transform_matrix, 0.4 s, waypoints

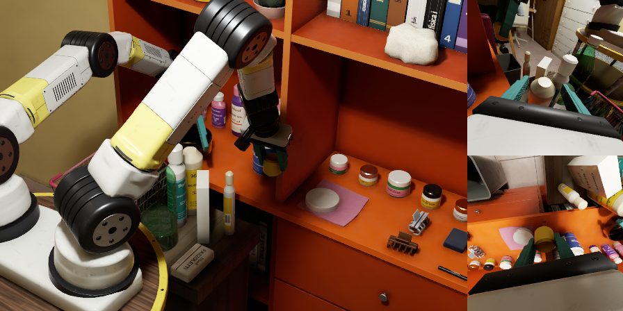R 646 -190 886, 39 5 -92, -11 99 0, 43. L 623 47 849, -59 -68 -42, -76 65 0, 77. Camera -690 -947 1954, 69 45 -57, 55 -83 1
right matrix: -0.913 -0.113 0.392 0.646 -0.102 0.994 0.049 -0.190 -0.395 0.005 -0.919 0.886; gripper: 0.043
left matrix: -0.275 -0.757 -0.593 0.623 -0.323 0.654 -0.684 0.047 0.906 0.004 -0.424 0.849; gripper: 0.077

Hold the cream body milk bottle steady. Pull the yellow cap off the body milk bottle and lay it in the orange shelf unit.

right matrix: -0.913 0.074 0.402 0.682 0.065 0.997 -0.035 -0.258 -0.403 -0.006 -0.915 0.869; gripper: 0.033
left matrix: -0.276 -0.848 -0.453 0.583 -0.431 0.531 -0.730 0.060 0.859 -0.006 -0.512 0.886; gripper: 0.088
